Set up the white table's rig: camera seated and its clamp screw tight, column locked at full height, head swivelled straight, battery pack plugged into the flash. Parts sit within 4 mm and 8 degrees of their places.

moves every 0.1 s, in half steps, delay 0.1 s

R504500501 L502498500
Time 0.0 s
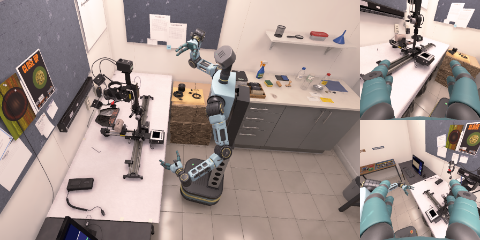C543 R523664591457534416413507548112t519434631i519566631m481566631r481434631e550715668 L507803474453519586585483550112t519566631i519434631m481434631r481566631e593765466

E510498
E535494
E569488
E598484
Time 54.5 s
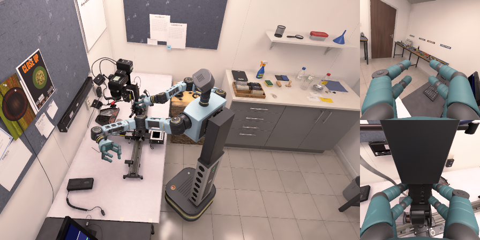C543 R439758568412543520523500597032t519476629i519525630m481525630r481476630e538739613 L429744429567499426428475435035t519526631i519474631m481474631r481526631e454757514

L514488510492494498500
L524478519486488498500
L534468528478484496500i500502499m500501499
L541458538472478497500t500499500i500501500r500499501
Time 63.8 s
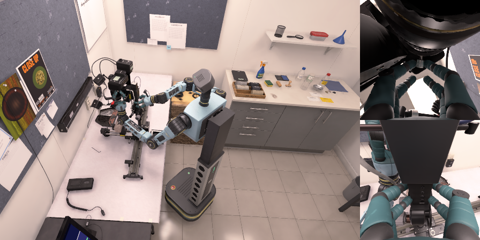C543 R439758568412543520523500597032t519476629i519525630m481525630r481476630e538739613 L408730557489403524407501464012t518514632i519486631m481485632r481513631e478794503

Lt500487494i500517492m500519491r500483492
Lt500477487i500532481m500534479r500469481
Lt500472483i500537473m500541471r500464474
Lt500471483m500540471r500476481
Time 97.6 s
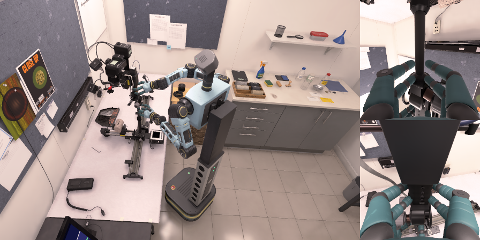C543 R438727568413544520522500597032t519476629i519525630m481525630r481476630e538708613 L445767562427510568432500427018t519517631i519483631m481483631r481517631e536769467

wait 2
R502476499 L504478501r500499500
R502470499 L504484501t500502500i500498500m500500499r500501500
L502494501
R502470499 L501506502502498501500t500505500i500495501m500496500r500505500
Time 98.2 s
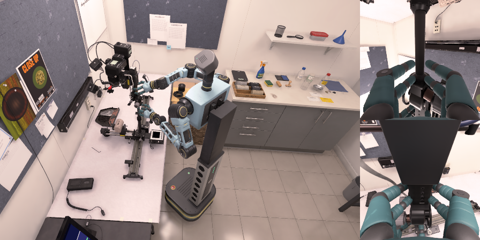C543 R438727568413545520523500597032t519476629i519525630m481525630r481476630e538708613 L445767563427509568432500427020t519518631i519482631m481483630r481517631e536769467

L497518503499494496500i500496500m500495500r500506500
L492528506495488488500t500505500i500494500m500492500r500510500
L487534511490482483500t500504500i500495500m500493500r500507500
L484530512487478478500r500503500
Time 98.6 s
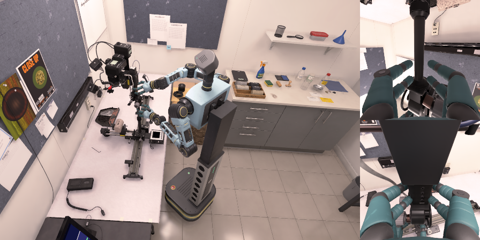C543 R438727568413545520523500597032t519476629i519525630m481525630r481476630e538708613 L443771564424513563436501423031t519524631i519477631m481476630r481525631e538770472

L491520510490484483500m500498501e498512547
L497510505494490490500e481510516
L501506502496492493500t500502500i500497500m500498501r500501501e475510501
L497514503492486485500r500502500
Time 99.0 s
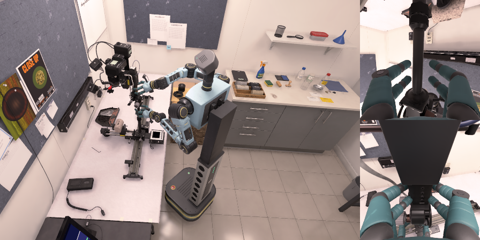C543 R438727568413545520523500597032t519476629i519525630m481525630r481476630e538708613 L441774565421522556443503418035t519526631i519475631m481474631r481526631e537771477

L494524507488478476500t500504500i500496500m500497500r500503500
L493530511486472469500e484512568
L495532511484468467500t500504500i500497500m500497500r500504500e470512564
L500530508482468466500t500502500r500503500e454514556
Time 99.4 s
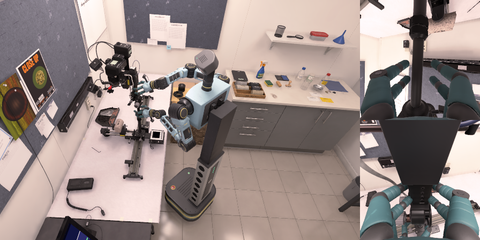C543 R438727568413545520522500597032t519476629i519525630m481525630r481476630e538708613 L439780567418539543455504411042t519529631i519471631m481471631r481529631e535773486

L505530505482468468500t500503500i500497500m500497500r500503500e450512555
L511528505484470469500e452508553
L512528503485470473500t500501500e455504550
L507530504489474478500e457504538
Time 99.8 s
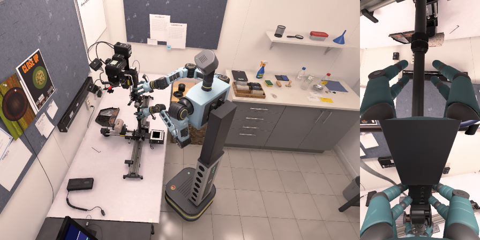C543 R438727568413545520523500597032t519476629i519525630m481525630r481476630e538708613 L440786567421556524472502404047t519532631i519469631m481469631r481531631e527775494

L501534502493478486500t500498500i500503500m500503500r500498500e460502526
L498538501498482493500t500494499i500509499m500510498r500491499e472502519
L496534499499484498500t500498500i500503500m500504500r500497500
L498528499500488500500i500499500m500499500r500500501
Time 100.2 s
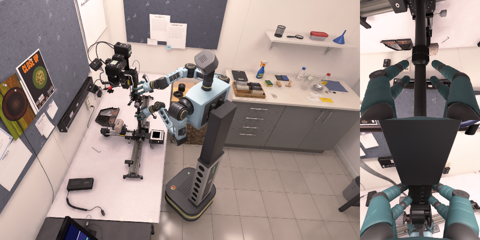C543 R438727568413545520523500597032t519476629i519525630m481525630r481476630e538708613 L439793568422562512484500401038t519528631i519474631m481474631r481527631e523775497

L498518499500492500500t500492500i500508500m500507500r500493500
Lt500488500i500511500m500512500r500489500
Lt500488500i500512500m500512500r500488500
Lt500496498i500506498m500505498r500495498
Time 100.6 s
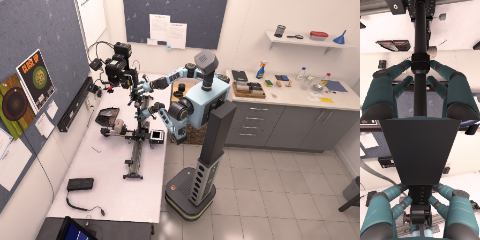C543 R438727568413545520523500597032t519476629i519525630m481525630r481476630e538708613 L438795568422562509488500401031t519524632i519476632m481482631r481519631e522775499

Lt500481491i500530486m500523487r500475487
Lt500467482i500547468m500539471r500460471
Lt500462477i500551458m500541464r500458464
Li500550459m500531473r500469473
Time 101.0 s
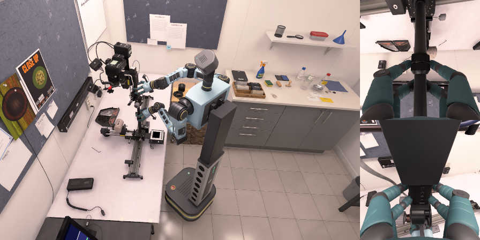C543 R438727568413545520523500597032t519476629i519525630m481525630r481476630e538708613 L438795568422562510488500401028t519522630i519478631m481496624r481504624e522775499

Lt500461477i500552457m500532472r500468471
L507496498500504500500
L507496498500510500500
L507496498500520500500
L507498498499532502500
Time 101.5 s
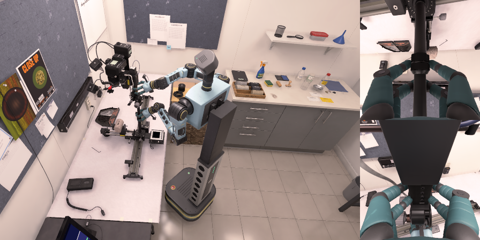C543 R438727568413545520522500597032t519476629i519525630m481525630r481476630e538708613 L438795568423562513483500401028t520522630i519478631m481496624r481504624e522775497

L507498498500540500500
L507498498500546500500
L507498498500548500500
L507498498501550502500
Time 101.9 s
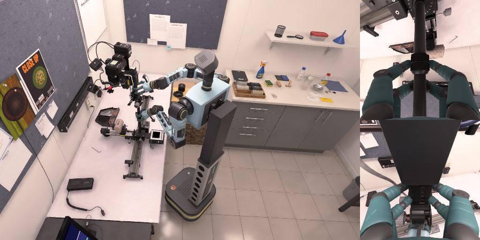C543 R438727568413545520523500597032t519476629i519525630m481525630r481476630e538708613 L438795568428562530461500408028t520522630i519478631m481497624r481503624e519776487

L507498498501550502500
L507498498499550502500
L507498498500550500500t499463479m500532471r500469473
L507498498500550500500
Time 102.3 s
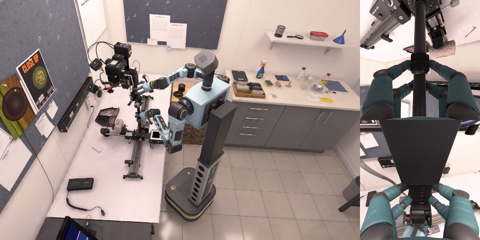C543 R438727568413545520523500597032t519476629i519525630m481525630r481476630e538708613 L438795569439562549438500422028t520521629i519478631m481497625r481503624e510774476

L507498498500550500500
L507496498499550502500
L507496498499550502500
L507496498499550502500
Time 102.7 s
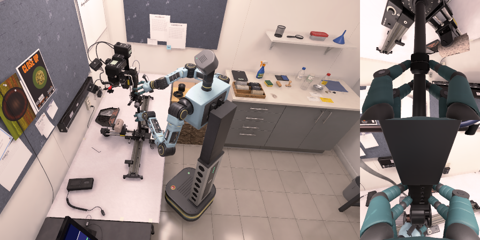C543 R438727568413545520523500597032t519476629i519525630m481525630r481476630e538708613 L439795569454562564419500442028t519522630i519478631m481496625r481503624e498769465

L507496498500550500500
L507496498500550500500e415442461
L507496498500550500500
L507496498499550502500
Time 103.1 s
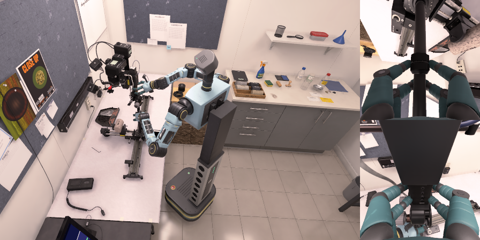C543 R438727568413545520523500597032t519476629i519525630m481525630r481476630e538708613 L439795570474562574406500466028t519522630i519478631m481495626r481503625e485760458

L505496497499548502500
L505498495500548500500
L505498495500548500500i501553456m500534468r500468471
L503498495500548500500
